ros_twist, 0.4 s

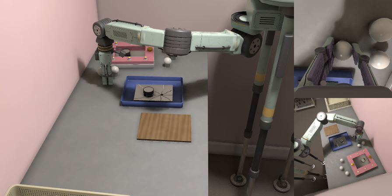R 809 52 31, 0 0 -100, 12 -99 0, 36. Base. Camera 433 1373 860, 12 -81 -57, -99 -14 -2

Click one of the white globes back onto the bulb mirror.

twist: {linear: {x: 0.000, y: 0.000, z: 0.011}, angular: {x: 0.00, y: 0.00, z: 0.00}}
gripper: {position: 0.026}
cmd_vel: {linear: {x: 0.000, y: 0.000}, angular: {z: 0.000}}
